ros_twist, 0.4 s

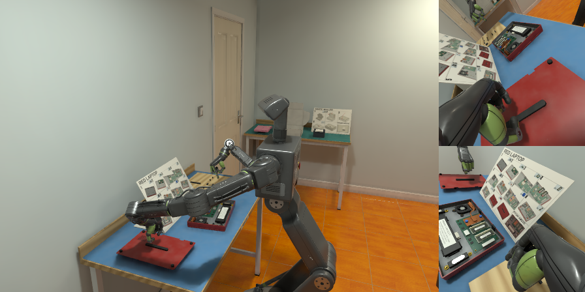R 438 -271 143, -23 29 -93, 79 61 -1, 0, tips 21 44 80, 17 47 124, 6 44 74, -10 40 66, -22 39 60. L 504 360 70, -1 -1 -100, 3 100 -1, 15, tips 17 -26 107, 17 -68 107, 6 -44 74, -10 -40 66, -22 -39 60. Base. Camera -201 1395 877, 34 -90 -29, -94 -35 0

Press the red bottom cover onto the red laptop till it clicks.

right_twist: {linear: {x: 0.000, y: 0.000, z: 0.000}, angular: {x: 0.00, y: 0.00, z: 0.00}}
right_gripper: {position: 0.000}
right_thumb: {thumb_x: 0.000, thumb_y: 0.000, thumb_z: 0.000}
right_index: {index_x: 0.000, index_y: 0.000, index_z: 0.000}
right_middle: {middle_x: 0.000, middle_y: 0.000, middle_z: 0.000}
right_ring: {ring_x: 0.000, ring_y: 0.000, ring_z: 0.000}
right_little: {little_x: 0.000, little_y: 0.000, little_z: 0.000}
left_twist: {linear: {x: -0.001, y: 0.004, z: -0.087}, angular: {x: 0.00, y: 0.00, z: 0.01}}
left_gripper: {position: 0.015}
left_thumb: {thumb_x: 0.000, thumb_y: 0.000, thumb_z: 0.000}
left_index: {index_x: 0.000, index_y: 0.000, index_z: 0.000}
left_middle: {middle_x: 0.000, middle_y: 0.000, middle_z: 0.000}
left_ring: {ring_x: 0.000, ring_y: 0.000, ring_z: 0.000}
left_little: {little_x: 0.000, little_y: 0.000, little_z: 0.000}
cmd_vel: {linear: {x: 0.000, y: 0.000}, angular: {z: 0.000}}
